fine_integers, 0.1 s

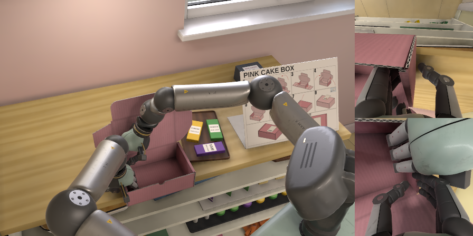R 679 61 956, 19 40 -90, 29 85 44, 17, tips 0 -19 145, 23 6 144, 0 15 146, -23 17 147. L 640 97 887, 21 -20 -96, 39 91 -10, 16, tips 0 18 145, 23 -17 147, 0 -16 146, -23 -16 146. Base. Camera -64 493 1920, 55 -50 -67, -65 -76 3
67873,6138,95612,5074,28993,6598,1668,0,-1937,14451,2303,557,14371,0,1500,14572,-2303,1747,14653,63982,9660,88681,5621,28295,-2275,1608,0,1788,14474,2303,-1661,14699,0,-1589,14644,-2303,-1603,14647,0,0,0

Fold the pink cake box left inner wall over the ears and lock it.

67873,6168,95583,5058,28984,6572,1926,0,-1946,14459,2303,1702,14614,0,1681,14619,-2303,1783,14664,64028,9666,88582,5623,28297,-2275,1575,0,1776,14482,2303,-1639,14705,0,-1603,14639,-2303,-1617,14642,4,0,3
